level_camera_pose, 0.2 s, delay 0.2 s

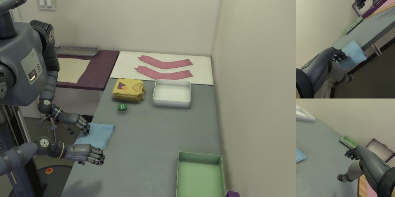R -226 935 806, 36 92 17, 93 -37 6, 72, tips 15 3 124, 21 90 125, 4 90 125, -13 91 122, -27 91 109. L -341 1044 1072, 43 90 -10, -87 44 24, 64, tips 15 -8 124, 21 -86 125, 4 -87 125, -13 -85 121, -28 -87 110. Base. Camera 1042, 1 60 80, 100 -1 0
R443734451536592517593463506072t500500500i500500500m500500500r500500500l500500500 L415761518543590490413544524064t500500500i500500500m500500500r500500500l500500500 B500500500

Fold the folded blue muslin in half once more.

R443734451535592517593463506072t500501500l500502500 L416763518563576484426565519044t500491500i500507500m500507500r500509500l500508500
